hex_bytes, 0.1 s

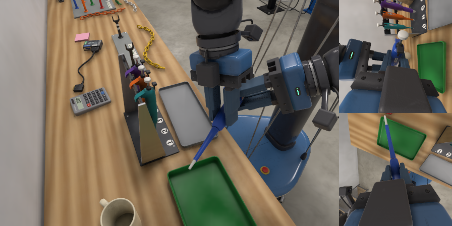R 77 324 283, 10 95 -31, -73 28 62, 26. L 108 321 322, -87 46 17, 44 89 -15, 24. Base. Camera 607, -6 74 67, 100 8 0

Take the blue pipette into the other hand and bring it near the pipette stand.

8008008008008008008F2800800800800800800CFF800800800
